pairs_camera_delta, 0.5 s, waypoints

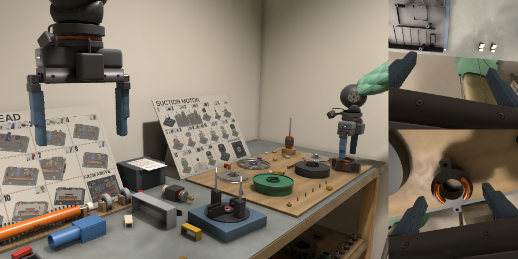R 566 86 1238, -2 98 18, 71 -12 69, 88. L -163 4 498, -1 98 18, 79 -10 61, 110. Base. Camera 1204, 1 -98 -18

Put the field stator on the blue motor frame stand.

R: position x=-2 y=+39 z=+6 rotation rx=+0.1 ry=+0.0 rz=-0.1 | L: position x=+0 y=+0 z=+0 | base forward=+0 left=+0 turn_left=+0.0
